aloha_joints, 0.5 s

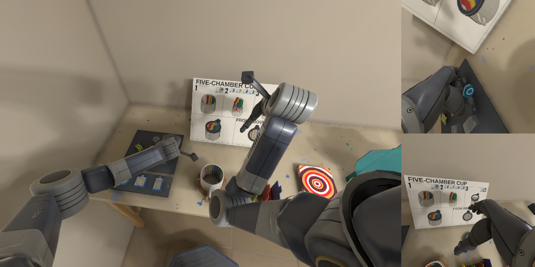R joints -25 36 41 126 -26 -107 20, 456 -282 1096, 27 25 -93, 64 -77 -2, 96, tips 15 -12 123, 21 106 124, 4 106 125, -13 107 122, -28 104 102. L joints 5 56 -95 56 20 -50 48, 589 -2 808, 14 29 -95, -89 45 0, 22, tips 17 -21 107, 17 -73 108, 6 -43 74, -10 -40 66, -22 -39 60. Torso joints 662. Base. Camera 108 -20 1517, 61 -16 -78, -25 -97 0
[0.083, 0.978, -1.663, 0.971, 0.342, -0.875, 0.844, 0.23, 0.017, -0.021, 0.107, 0.017, -0.073, 0.108, 0.006, -0.043, 0.074, -0.010, -0.040, 0.066, -0.022, -0.039, 0.060, -0.434, 0.621, 0.719, 2.196, -0.461, -1.873, 0.353, 1.00, 0.015, -0.012, 0.123, 0.021, 0.106, 0.124, 0.004, 0.106, 0.125, -0.013, 0.107, 0.122, -0.028, 0.104, 0.102, 0.662, 0.000, 0.000, 0.000]

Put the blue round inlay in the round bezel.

[0.084, 0.978, -1.663, 0.972, 0.342, -0.875, 0.844, 0.17, 0.017, -0.025, 0.106, 0.017, -0.068, 0.108, 0.006, -0.043, 0.073, -0.010, -0.040, 0.065, -0.021, -0.039, 0.060, -0.434, 0.621, 0.719, 2.196, -0.461, -1.873, 0.352, 1.00, 0.015, -0.012, 0.123, 0.021, 0.106, 0.124, 0.004, 0.106, 0.125, -0.013, 0.107, 0.122, -0.028, 0.104, 0.102, 0.662, 0.000, 0.000, 0.000]
